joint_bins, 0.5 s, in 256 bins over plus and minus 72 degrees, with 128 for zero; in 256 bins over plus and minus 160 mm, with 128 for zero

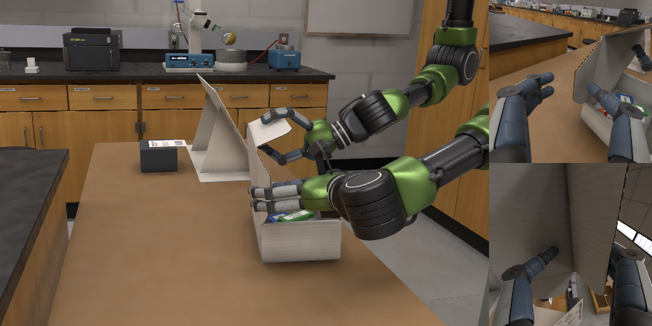R joints -39 -9 91 -49 -45 65, 550 -34 224, 99 -3 10, -10 1 100, 40, tips 0 -26 144, 12 31 146, -12 31 146. L joints 22 8 63 74 -101 -12, 567 178 172, 72 -65 -25, -67 -74 0, 49, tips 0 34 145, 12 -33 147, -12 -33 146. Torso joints 756. Base. Camera 671 963 464, -7 -95 -29, -100 7 3

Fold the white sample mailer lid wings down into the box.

126 135 101 74 130 183 103 128 117 130 128 136 130 128 137 130 128 128 128 128 128 128 99 128 128 128 128 128 128 128 128 128 128 128 128 128
